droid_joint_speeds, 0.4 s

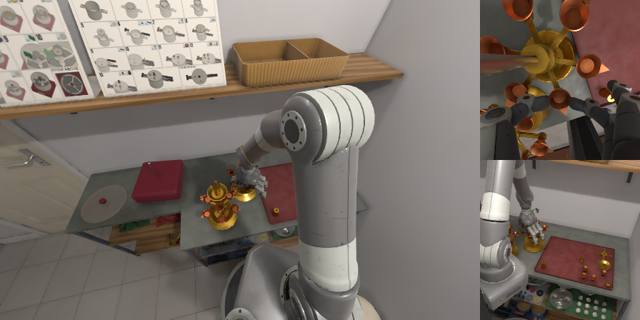R joints -34 28 4 121 -17 34 121, 436 272 162, 5 -1 -100, 8 -100 1, 31, tips 0 -29 158, 30 95 176, 0 25 160, -30 94 176. Torso joints 844. Base. Head 18 50. Camera 13 180 908, 61 19 -77, 30 -95 0

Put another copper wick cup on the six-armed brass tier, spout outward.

[0.00, 0.01, 0.00, 0.00, 0.00, -0.01, 0.01, 0.89, 0.000, 0.000, 0.000, 0.000, 0.000, 0.000, 0.000, 0.000, 0.000, 0.000, 0.000, 0.000, 0.000, 0.000, 0.000, 0.000, 0.00, 0.00]
